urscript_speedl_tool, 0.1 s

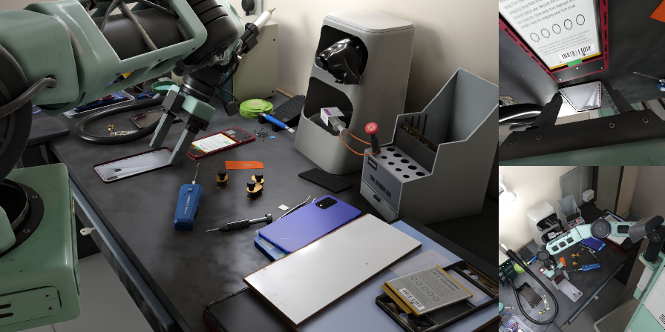R -165 477 949, -47 83 -31, 54 0 -84, 76. Camera 493, 0 47 88, 100 0 0

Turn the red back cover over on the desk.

speedl(in_tool([-0.028, 0.003, -0.042, 0.00, 0.00, 0.00]), a=5)
rq_move(82)
